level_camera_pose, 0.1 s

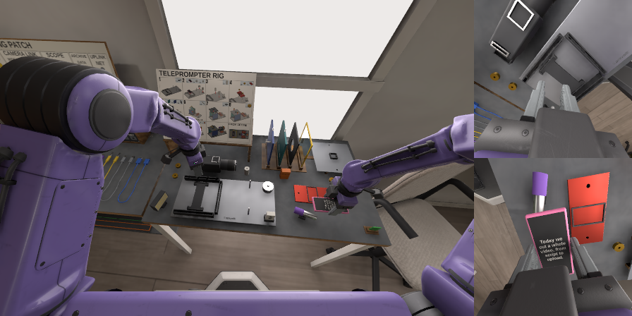R 355 623 271, 0 100 0, 8 0 100, 57. L -159 573 394, -1 100 -1, 43 0 -90, 29. Base. Head 0 52. Camera 1530, 0 78 62, 100 0 0
R589656318500600500508500600057 L460643348499600499543500410029 B500500500 E500500

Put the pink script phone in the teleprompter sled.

R571650322500600500508500600047
